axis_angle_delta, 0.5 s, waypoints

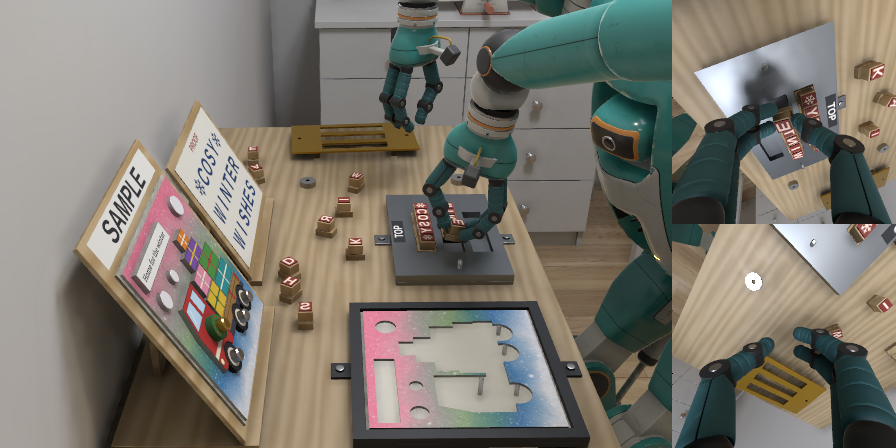R 420 -140 953, 1 0 -100, 86 51 1, 21, tips 0 -19 145, 12 18 146, -12 18 147. L 428 108 902, 14 -17 -98, 83 -52 21, 15, tips 0 17 146, 12 -15 147, -12 -16 147. Base. Camera 759 965 1408, -17 -86 -49, -98 20 -1

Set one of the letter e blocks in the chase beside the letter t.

right position: 0.0 0.0 0.0; gripper: 2.1; thumb: 0.0 0.0 -0.1; index: 0.0 0.0 0.0; middle: 0.0 0.0 0.0
left position: -0.2 -0.7 -1.0; rotation: 0.45 0.71 -0.54 3.3; gripper: 1.2; thumb: 0.0 -0.2 -0.1; index: 0.0 0.0 0.0; middle: 0.0 0.3 -0.1
base: 0.0 0.0 0.0
